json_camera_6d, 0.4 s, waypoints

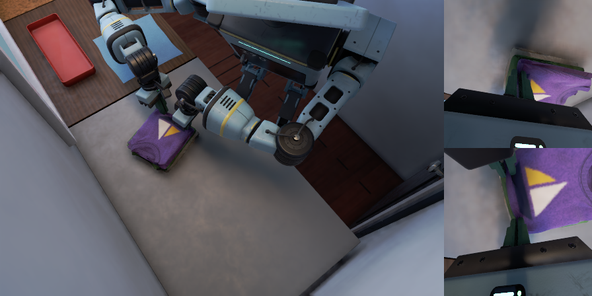R -199 -130 1138, 16 56 81, -55 74 -40, 3. L -117 -78 1116, -16 38 91, -55 74 -40, 6. Base. Camera 1827, 2 -43 -90
{"right": {"position": [-0.199, -0.130, 1.138], "rotation": [0.821, 0.381, -0.425, -0.547, 0.736, -0.398], "gripper": 0.003}, "left": {"position": [-0.117, -0.078, 1.116], "rotation": [0.822, 0.563, -0.084, -0.545, 0.736, -0.401], "gripper": 0.006}, "base": [0.000, 0.000, 0.000]}

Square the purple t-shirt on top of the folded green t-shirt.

{"right": {"position": [-0.199, -0.134, 1.139], "rotation": [0.818, 0.382, -0.430, -0.548, 0.744, -0.383], "gripper": 0.000}, "left": {"position": [-0.117, -0.082, 1.118], "rotation": [0.824, 0.560, -0.087, -0.545, 0.743, -0.388], "gripper": 0.005}, "base": [0.000, 0.000, 0.000]}
